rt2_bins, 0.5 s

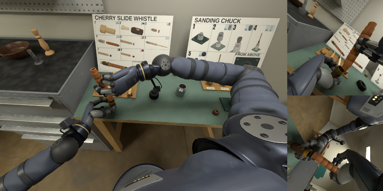R 442 -30 1036, 72 66 -21, -68 74 1, 20, tips 16 29 124, 24 65 125, 7 64 125, -10 43 56, -22 42 51. L 434 -33 910, 12 -95 -28, -99 -12 0, 24, tips 15 -27 124, 24 -66 125, 6 -67 125, -10 -43 56, -22 -42 51. Base. Camera 117 -34 1334, 55 -28 -79, -45 -89 0

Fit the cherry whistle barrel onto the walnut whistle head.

0 128 128 127 128 127 128 241 128 128 128 128 128 128 128 128 128 128 128 128 128 128 128 128 128 128 128 128 128 230 128 128 128 128 128 128 128 128 128 128 128 128 128 128 128 128 128 128
